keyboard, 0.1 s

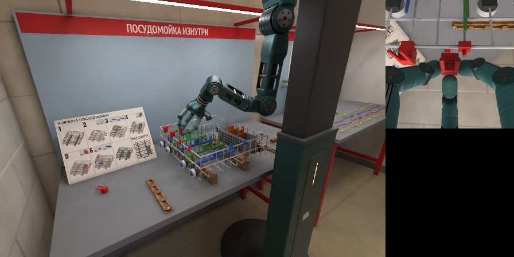R -60 294 798, -60 74 -29, 9 -31 -95, 11, tips 0 -18 152, 16 9 152, -5 3 146. Base. Camera 505, -1 34 94, 100 4 0

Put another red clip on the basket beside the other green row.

> a2 f1 s8 q1 x11
